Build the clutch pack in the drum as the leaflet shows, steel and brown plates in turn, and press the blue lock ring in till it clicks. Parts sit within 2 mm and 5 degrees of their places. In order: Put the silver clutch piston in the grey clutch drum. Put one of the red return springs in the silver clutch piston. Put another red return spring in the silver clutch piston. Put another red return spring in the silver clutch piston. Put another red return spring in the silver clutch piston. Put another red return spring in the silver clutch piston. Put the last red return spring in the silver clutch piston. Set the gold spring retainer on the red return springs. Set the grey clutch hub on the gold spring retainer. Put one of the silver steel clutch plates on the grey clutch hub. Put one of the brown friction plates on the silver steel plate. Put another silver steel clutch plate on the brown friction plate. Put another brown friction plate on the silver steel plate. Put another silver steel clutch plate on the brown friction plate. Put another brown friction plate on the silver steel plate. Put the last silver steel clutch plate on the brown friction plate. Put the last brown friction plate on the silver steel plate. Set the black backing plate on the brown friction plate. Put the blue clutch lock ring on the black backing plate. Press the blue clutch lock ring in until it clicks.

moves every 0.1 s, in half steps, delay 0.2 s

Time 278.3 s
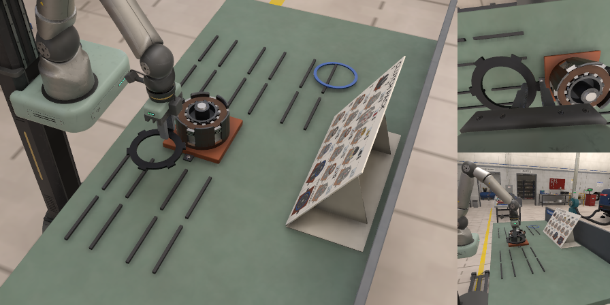C547 R459768517502600501541498591025e404653561

R559482586
R562490586498500501500
R560496585
R550500572498498501500
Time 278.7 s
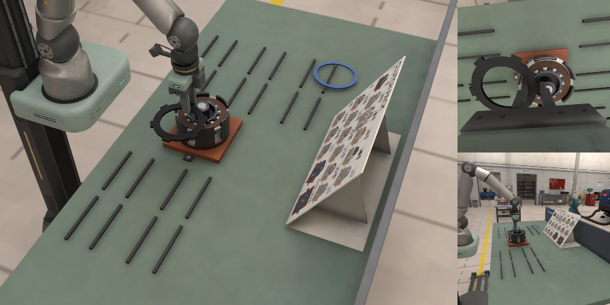C547 R472764537501600501540499592025e405652568

R539502558
R526504538
R516502520
R506500508
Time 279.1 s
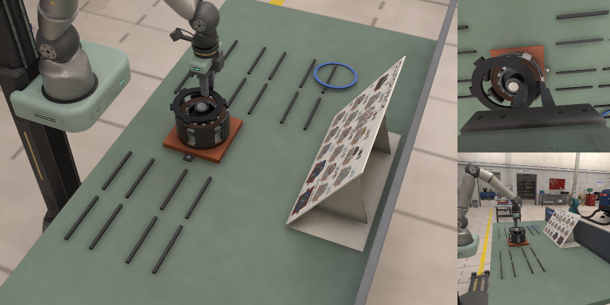C547 R483765552500600500539500592025e411654571

R501500502498500501500
hold
R499498498
hold
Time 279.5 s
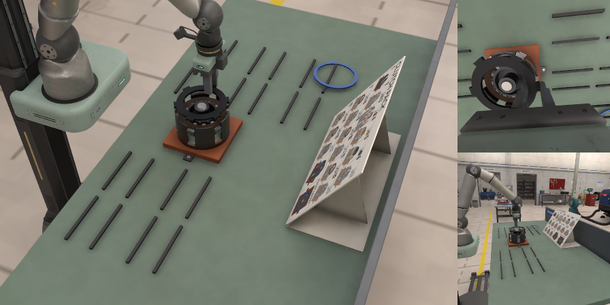C547 R484765554500600500539500592025e412654571

hold
R500506500
R500514500
R500520500
R499522498
R500520500
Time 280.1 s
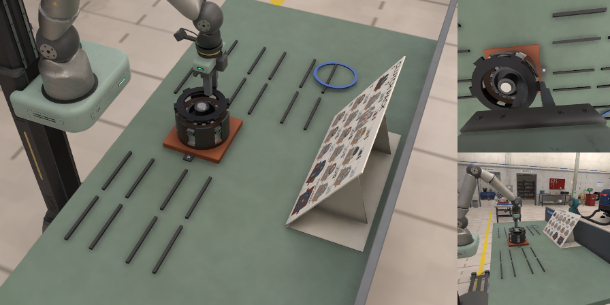C547 R484767554500600500539500592025e413655571

R500512500
R500506500497500500500
R499504498498500501510
R499502498500500500508
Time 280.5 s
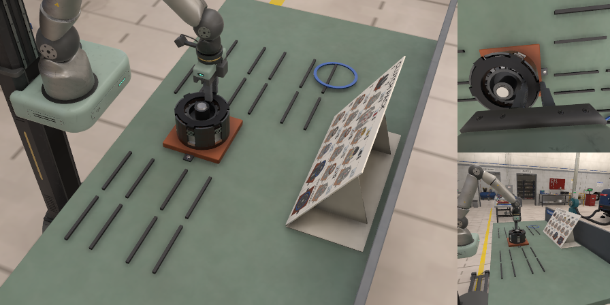C547 R484772554500600500539500592025e416656570

hold
R498500501
hold
hold
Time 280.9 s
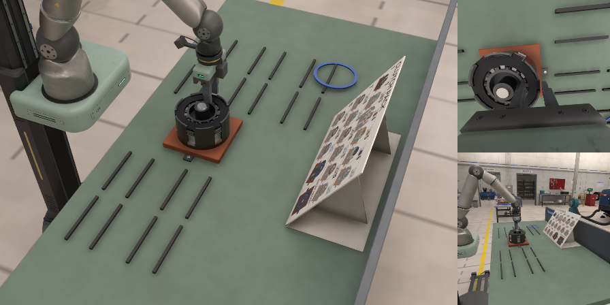C547 R484772554500600500539500592033e416656570

R500488500
R500472500
R500458500
R500456500
